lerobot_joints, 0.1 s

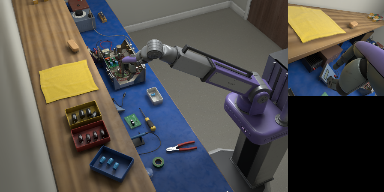R joints 11 123 167 -23 -86 51, 700 -183 1368, 25 5 -97, 45 -89 7, 6, tips 15 29 122, 15 66 123, 6 36 87, -9 32 78, -19 32 70. Torso joints 700. Camera 1031 899 2378, -25 -65 -71, -92 38 -2
{"j1.pos": 10.7, "j2.pos": 122.8, "j3.pos": 167.2, "j4.pos": -23.5, "j5.pos": -85.7, "j6.pos": 50.7, "grip.pos": 7, "thumb_x.pos": 15.1, "thumb_y.pos": 29.4, "thumb_z.pos": 122.2, "index_x.pos": 15.3, "index_y.pos": 65.6, "index_z.pos": 122.7, "middle_x.pos": 6.3, "middle_y.pos": 35.8, "middle_z.pos": 86.6, "ring_x.pos": -9.1, "ring_y.pos": 31.6, "ring_z.pos": 78.4, "little_x.pos": -18.5, "little_y.pos": 32.4, "little_z.pos": 70.2, "t1.pos": 700.4}

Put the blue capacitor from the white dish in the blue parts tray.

{"j1.pos": 13.7, "j2.pos": 120.4, "j3.pos": 132.8, "j4.pos": -24.7, "j5.pos": -85.5, "j6.pos": 50.9, "grip.pos": 6, "thumb_x.pos": 15.3, "thumb_y.pos": 29.7, "thumb_z.pos": 121.7, "index_x.pos": 15.2, "index_y.pos": 65.5, "index_z.pos": 122.8, "middle_x.pos": 6.5, "middle_y.pos": 35.7, "middle_z.pos": 86.0, "ring_x.pos": -9.3, "ring_y.pos": 31.6, "ring_z.pos": 78.3, "little_x.pos": -18.1, "little_y.pos": 32.6, "little_z.pos": 70.5, "t1.pos": 700.4}
